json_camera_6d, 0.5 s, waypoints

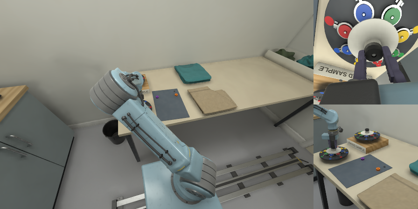R -124 -6 756, 0 67 74, -59 60 -54, 29. Camera 639, 0 -67 -74
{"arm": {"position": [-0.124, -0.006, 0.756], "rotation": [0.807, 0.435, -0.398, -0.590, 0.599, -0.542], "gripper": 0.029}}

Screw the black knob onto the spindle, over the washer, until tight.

{"arm": {"position": [-0.118, -0.001, 0.752], "rotation": [0.321, 0.700, -0.638, -0.947, 0.236, -0.217], "gripper": 0.000}}
